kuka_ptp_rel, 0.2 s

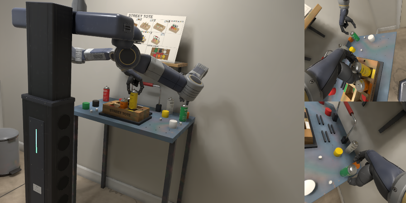R joints 55 70 -70 64 86 -69 -40, 599 -331 133, 0 0 -100, 76 65 0, 59, tips 15 10 124, 24 84 125, 6 84 125, -10 40 66, -21 40 59. L joints 15 78 -85 107 53 -73 48, 409 -81 172, 0 0 -100, -71 70 1, 37, tips 15 -20 124, 24 -72 125, 6 -72 125, -10 -42 56, -22 -42 51. Torso joints 598. Base. Camera -727 -706 460, 88 39 -25, 43 -90 11

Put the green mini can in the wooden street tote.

R: PTP_REL {A1 -1.46, A2 -0.53, A3 0.13, A4 -2.50, A5 -0.15, A6 0.85, A7 -1.44}
R: GRIP(58.3)
R: SET_thumb({thumb_x 0.0, thumb_y 2.1, thumb_z 0.0})
R: SET_index({index_x 0.0, index_y -2.1, index_z 0.0})
R: SET_middle({middle_x 0.0, middle_y -2.0, middle_z 0.0})
L: PTP_REL {A1 0.30, A2 -0.55, A3 -0.31, A4 -0.13, A5 -0.37, A6 0.53, A7 -0.22}
L: GRIP(22.5)
